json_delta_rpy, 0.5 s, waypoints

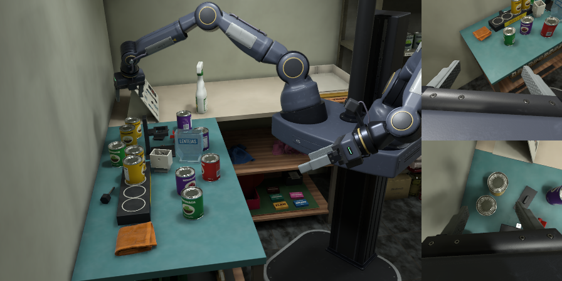R 405 -746 223, -13 -46 -88, -96 28 0, 83. L 457 151 283, 44 -74 -51, -90 -37 -24, 110. Base. Camera 1189 619 766, -60 -67 -44, -73 68 -4

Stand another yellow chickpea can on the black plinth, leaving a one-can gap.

{"right": {"position": {"x": -42.9, "y": -66.7, "z": -67.4}, "rotation": {"roll": -2.2, "pitch": 0.9, "yaw": -1.1}}, "left": {"position": {"x": 0.0, "y": -0.2, "z": 0.0}, "rotation": {"roll": 0.0, "pitch": -0.1, "yaw": 0.0}}, "base": {"forward": 0.0, "left": 0.2, "turn_left": 0.0}}
